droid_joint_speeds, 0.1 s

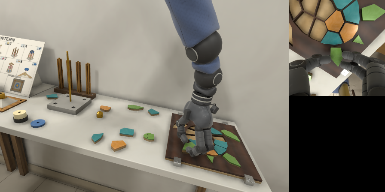R joints -28 136 -59 97 5 31 -82, 355 -953 32, 0 -1 -100, -96 -28 0, 26, tips 0 -27 159, 15 22 161, -15 21 160. Torso joints 639. Base. Camera -91 -711 409, 91 -13 -39, -9 -99 11

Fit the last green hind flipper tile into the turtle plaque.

[-0.03, -0.04, 0.03, -0.02, -0.01, -0.03, 0.00, 0.93, 0.000, 0.000, 0.000, 0.000, 0.000, 0.000, 0.000, 0.000, 0.000, 0.001, 0.000, 0.000, 0.00]
